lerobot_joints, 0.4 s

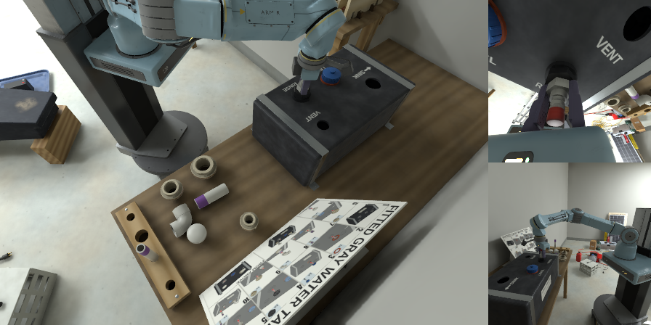R joints 39 73 77 74 141 -99 41, 679 -77 210, 0 0 -100, 36 -93 0, 29. Torso joints 526. Camera 732 -649 729, -20 47 -86, 93 37 -1
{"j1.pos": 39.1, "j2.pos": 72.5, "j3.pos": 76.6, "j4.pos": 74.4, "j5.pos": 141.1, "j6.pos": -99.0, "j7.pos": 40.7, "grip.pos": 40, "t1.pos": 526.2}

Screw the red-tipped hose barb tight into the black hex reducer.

{"j1.pos": 38.3, "j2.pos": 64.9, "j3.pos": 65.2, "j4.pos": 78.1, "j5.pos": 146.4, "j6.pos": -87.2, "j7.pos": 81.1, "grip.pos": 33, "t1.pos": 526.6}
